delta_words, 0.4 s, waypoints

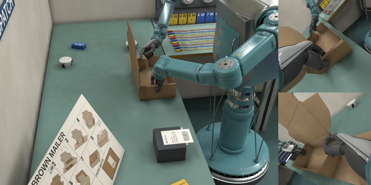R 64 914 1557, 27 17 -95, -95 22 -23, 0, tips 33 78 94, 31 109 121, 5 41 64. L 75 933 1293, -7 100 -1, 20 0 -98, 17, tips 15 -38 123, 21 -69 125, 3 -70 125. Base. Camera 1753, -1 59 81, 100 1 0

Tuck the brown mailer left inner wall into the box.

R right 4 down 7 tipaway 1 tipright 1t501500501i495502500m500500500 L left 2 down 2 tipnear 1 open 2t500504501i500499501m501504501 B500500500
